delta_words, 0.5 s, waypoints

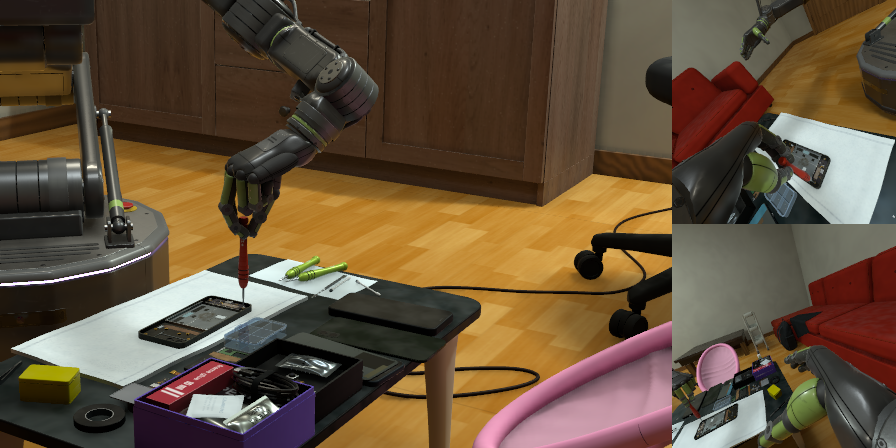R -562 277 1194, 85 50 16, 31 -22 -93, 96, tips 15 -12 123, 21 106 124, 4 106 125, -13 107 122, -28 104 102. L -109 402 1336, -14 99 0, 90 13 41, 0, tips 13 -41 124, 24 -56 126, 6 -53 125, -11 -43 56, -22 -42 51. Camera 796, 1 28 96, 100 -2 0

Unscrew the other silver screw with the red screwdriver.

R right 0 L down 3 away 1t503491497i498508497m500502499r500500500l500500500
